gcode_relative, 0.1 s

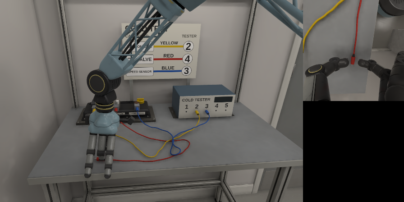R 757 202 36, 3 7 -100, -86 51 1, 23, tips 0 -24 158, 30 123 158, 0 22 160, -30 123 159. Camera 162 384 498, 77 -50 -39, -54 -84 1

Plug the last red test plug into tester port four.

G91 G1 X-0.2 Y0.4 Z-1.7 A0.0 B0.0 C0.6 S22.9
